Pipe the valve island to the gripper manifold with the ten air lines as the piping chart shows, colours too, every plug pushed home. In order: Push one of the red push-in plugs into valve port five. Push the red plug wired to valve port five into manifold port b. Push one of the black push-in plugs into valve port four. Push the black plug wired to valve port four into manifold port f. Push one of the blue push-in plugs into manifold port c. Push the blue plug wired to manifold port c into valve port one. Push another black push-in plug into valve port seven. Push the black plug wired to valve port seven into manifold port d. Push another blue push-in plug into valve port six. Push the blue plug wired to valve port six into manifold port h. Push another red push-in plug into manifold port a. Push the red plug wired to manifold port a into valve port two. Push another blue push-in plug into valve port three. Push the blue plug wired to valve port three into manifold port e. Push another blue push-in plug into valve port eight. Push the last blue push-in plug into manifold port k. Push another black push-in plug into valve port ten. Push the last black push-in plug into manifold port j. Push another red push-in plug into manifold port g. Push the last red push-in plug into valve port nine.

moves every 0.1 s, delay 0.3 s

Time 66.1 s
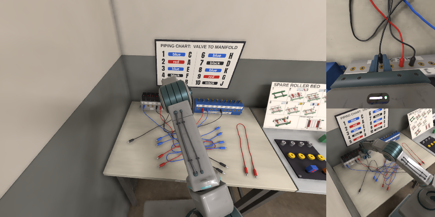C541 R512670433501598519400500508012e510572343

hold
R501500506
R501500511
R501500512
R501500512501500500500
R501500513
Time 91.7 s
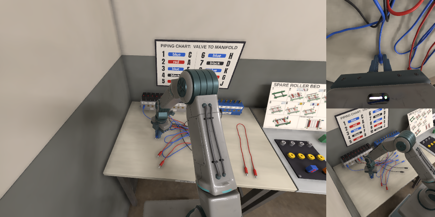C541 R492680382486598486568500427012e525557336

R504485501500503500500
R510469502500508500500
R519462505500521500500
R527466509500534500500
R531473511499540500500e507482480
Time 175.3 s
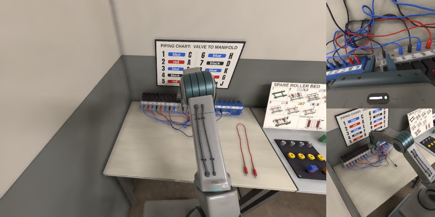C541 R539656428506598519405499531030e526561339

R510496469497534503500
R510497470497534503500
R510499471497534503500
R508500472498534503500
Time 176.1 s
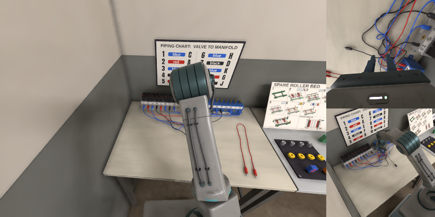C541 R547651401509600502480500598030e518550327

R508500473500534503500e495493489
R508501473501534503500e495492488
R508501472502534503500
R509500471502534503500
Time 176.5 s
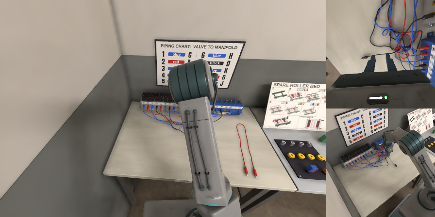C541 R551651389503600499531500595030e517546322

R509500470502534503500
R509501469502534502500
R510501467502533502500
R511501465502532501500
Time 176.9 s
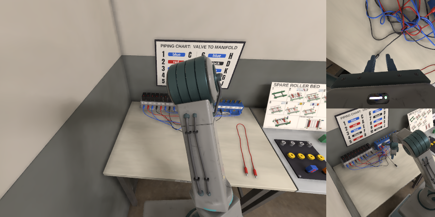C541 R554652377499600502575500566030e516542316

R511501467502526501500
R509501472501517500500
R507501481500509500500
R503501492500503500500
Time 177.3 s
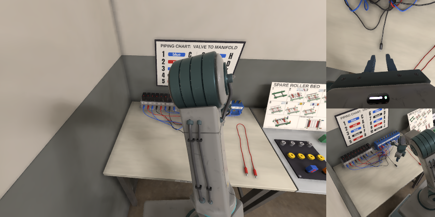C541 R559652362498600507597500523030e517537307

hold
R500500500
hold
hold
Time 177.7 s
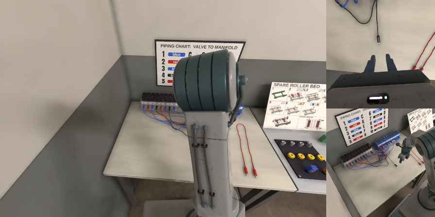C541 R561652355499600508599500511030e518534302

R498512509498500499500
R496526517495500499500
R494536522492500499500
R495539521492500499500
R496537516494500499500
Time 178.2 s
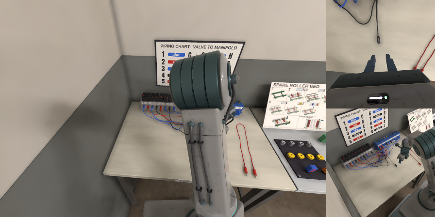C541 R560656358500600506599500511030e517536306

R497532511497500500500
R498524506499500500500
R499517504
R499510502
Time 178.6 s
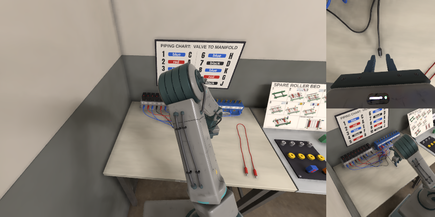C541 R559672365501600495599500511030e512550325

R500505500
hold
hold
hold
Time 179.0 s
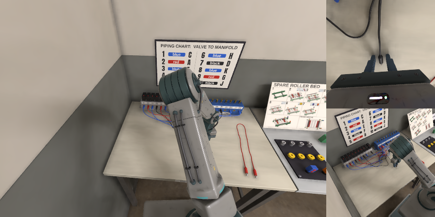C541 R558679367501600494599500511030e512556331

R500499500500500500470
hold
R500500500
hold
hold
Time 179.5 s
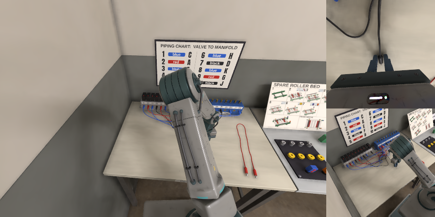C541 R558679367501600494599500511012e512556331

hold
R503484502500498500500
R507467504499493500500
R514460509498482500500
R522461515497472499500
R529468519497467499500
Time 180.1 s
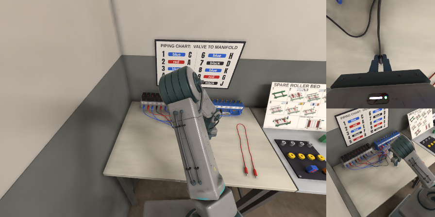C541 R559674368501600494599500514012e512554330

R532476519497465498500
R532484520497465498500
R530488521498466498500
R530490521499466497500
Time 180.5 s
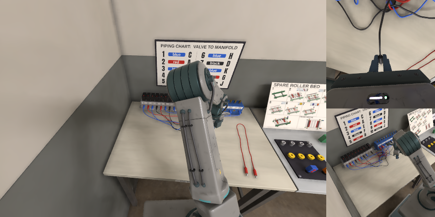C541 R569659374505599491584500554012e517549326

R530491521499465497500
R529493521499465497500
R529494521500466496500
R528494521500466496500
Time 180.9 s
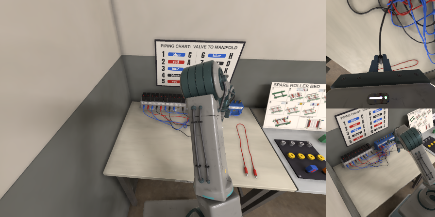C541 R582654383513599493546500589012e526550329

R527495521500466497500
R528496522501465497500
R528497522502465496500
R528497523502466497500
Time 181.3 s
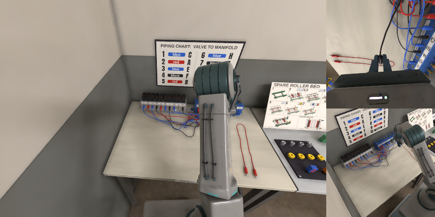C541 R595651392520598501495500600012e535551331

R528499523502466497500
R529500524503465497500
R530500525503465498500
R531502527503465498500
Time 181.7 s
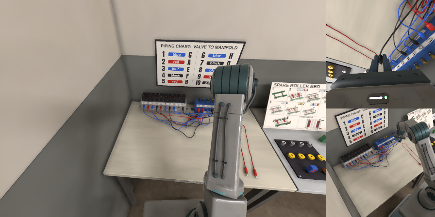C541 R607650402521597513446500584012e547552331

R532507528504465498500
R530517526504467499500
R526526523504470499500
R517533516503480499500
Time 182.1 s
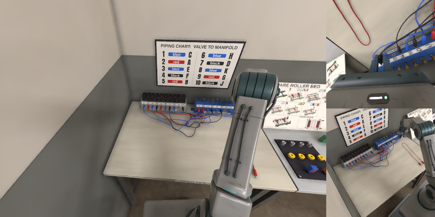C541 R619651414513596526411500545012e564557331

R508534508501491499500
R502529503
R501523501
R500513500500500500500
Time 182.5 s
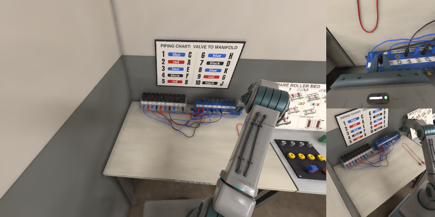C541 R628663422503594533400499510012e581571334

hold
hold
hold
hold
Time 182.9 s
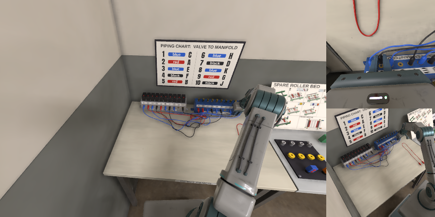C541 R628671423503594534400500508012e583577336

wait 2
R501501501
R502501503
R502501506
R502500508
R501501509
R502501511
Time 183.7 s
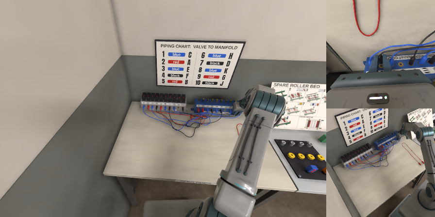C541 R628671424502594533400500508012e583578337

R502501511
R502501510
R502502510
hold
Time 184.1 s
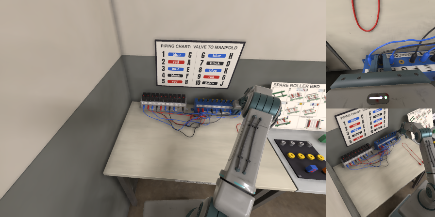C541 R628671427502594533400500508012e584581339

R501501502
R501501499
R501501498
hold
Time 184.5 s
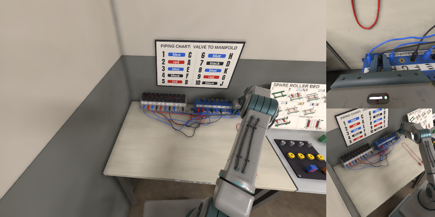C541 R629671429502595533400499508012e584583341

hold
R500501499500500500510
R500501499500500500509
hold
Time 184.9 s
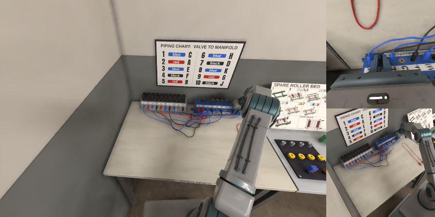C541 R629671428503594534400500508012e583581339

hold
R499492497500501500500
R498476493500503500500
R497465484500511500509e482467491
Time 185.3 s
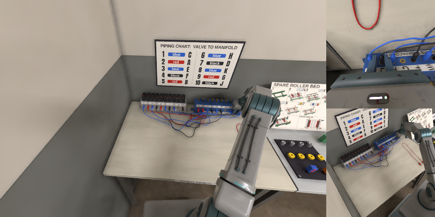C541 R629671428503594534400500508021e583581339

R496465473499524500500
R495471466498533501500
R494479463498536501500
R495487462498536501500
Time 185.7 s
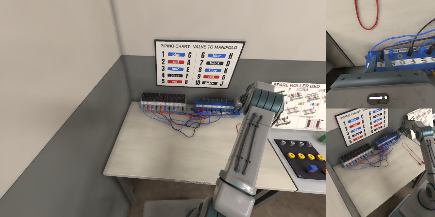C541 R628662424505594534401500516021e579573336

R494492463498536501500
R494495464498536501500
R494498465498536502500
R494499466499537502500
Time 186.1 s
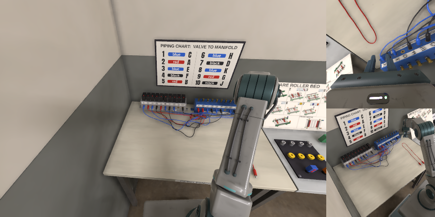C541 R626653409520595525422500562030e564558332

R494500466499537501500
R493501467499536501500
R493501468499536502500
R493501467499536502500
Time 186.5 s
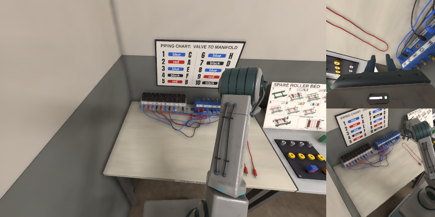C541 R623651393527596511465499594030e552553332

R493501467499535502500
R492501468500535502500
R492501468500536501500
R492500468500536501500
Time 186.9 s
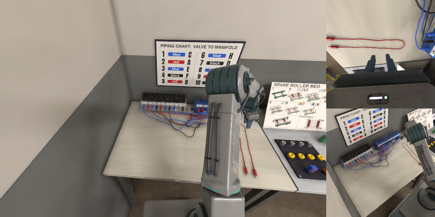C541 R620651379526596495519500598030e543553333

R491500468501535501500
R491501467501535501500
R491501466501536501500
R491501465501536501500e495500500
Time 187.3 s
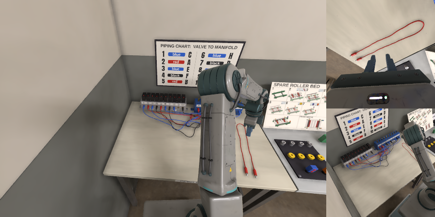C541 R617651365519597484567500574030e539554334

R490501464501535501500
R489501462501534501500
R489501461501533501500
R491501464501527500500
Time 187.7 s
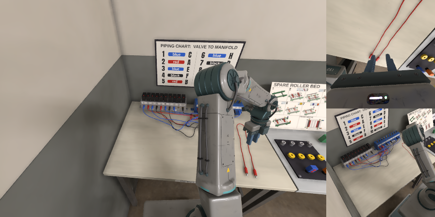C541 R613651350507598479596499529030e536553333

R492501470500517500500
R495501479500509500500
hold
R500500498
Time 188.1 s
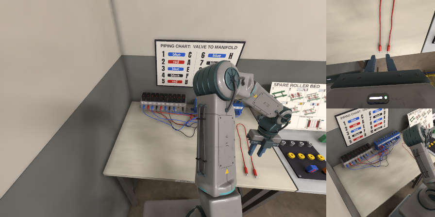C541 R608652334496598480598500481030e535550330

hold
hold
R500514501
R499530501500501500500
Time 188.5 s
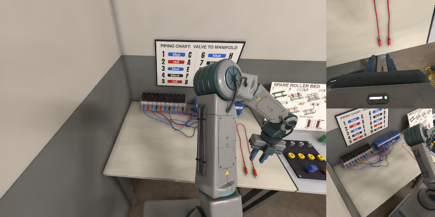C541 R607652328495598481596500473030e535549329

R500539501
R500540501500501500500
R500537501
R500531501
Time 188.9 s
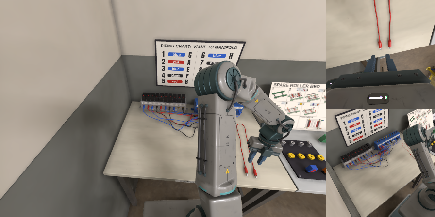C541 R607659328494598481596500473030e537552332

R499523500
R499517500
R500510500
R500504500
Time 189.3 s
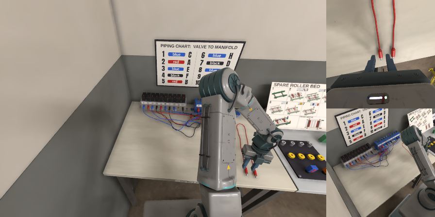C541 R607675329494598480596500472030e543560339

R500502500
hold
R500502500500501500470
hold
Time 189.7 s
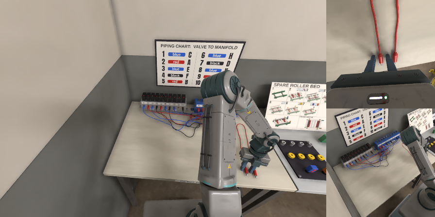C541 R607679329494598481596500472030e545562341

hold
hold
hold
hold
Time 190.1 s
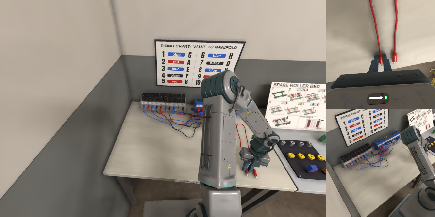C541 R607679329495598481596500471012e545562341

R499486502500497500500
R500471506500493500500
R501462514500483500500
R503462523500473500500
R503468529500468500500
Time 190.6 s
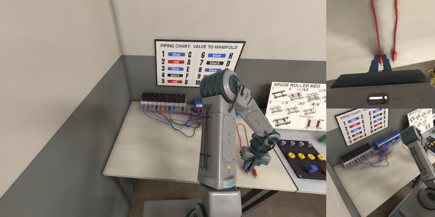C541 R607675329495598481597500474012e543561340

R503475531500466500500
R503482533499466500500
R504486533500467500500
R503489533500467500500
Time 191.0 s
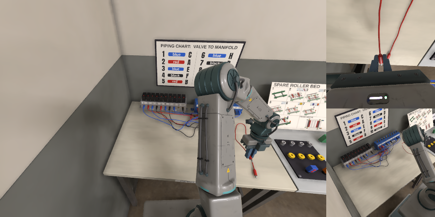C541 R608660340503598481599500514012e537553333

R503490532500467500500
R503492532501467500500
R503493532501467500500
R503493531500467500500
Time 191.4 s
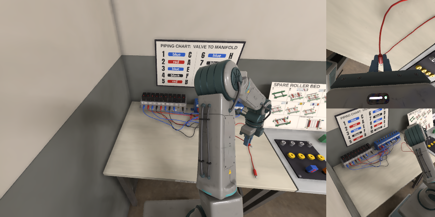C541 R609654354512598484579500561012e536550330

R502494531500466500500
R502495531501466500500
R502495531501467500500
R501496532500467500500
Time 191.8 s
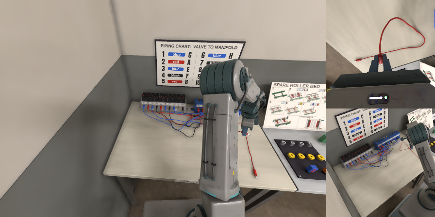C541 R611651368518598492539500592012e538548328

R501497532500467500500
R501498532500467500500
R501498532501467500500
R501499534501466500500e516508506
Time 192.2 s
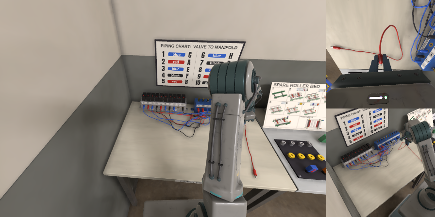C541 R611650382520598502489501599012e544548327

R501500534500466500500
R500502535500467500500
R501503536500467500500
R501505538501466500500
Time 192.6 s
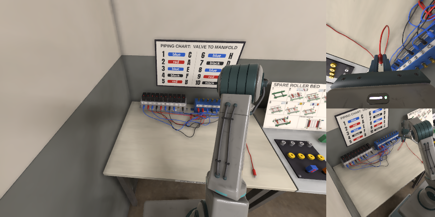C541 R612649397516598511442500581012e551550329

R500509539501466501500
R500518535500468500500
R500528529500471500500
R500533519501481500500
